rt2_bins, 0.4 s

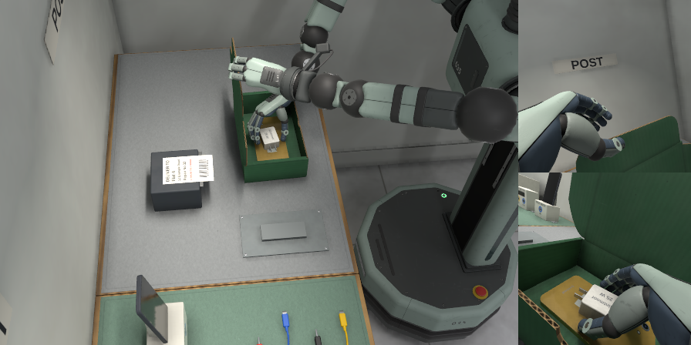R 572 -16 829, 5 55 -83, 97 15 17, 54, tips 13 6 104, 17 72 106, 3 72 105, -11 73 102. L 632 22 1100, 33 -73 -60, -88 -1 -47, 30, tips 13 -18 104, 18 -61 105, 4 -61 105, -10 -61 102. Base. Camera 717 939 1935, -8 -61 -79, -99 12 1

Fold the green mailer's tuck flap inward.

0 131 104 160 136 128 123 122 128 135 129 128 124 128 128 123 128 128 121 128 130 120 108 128 128 128 188 128 124 128 128 131 128 128 131 128 128 132 128 128 128 128
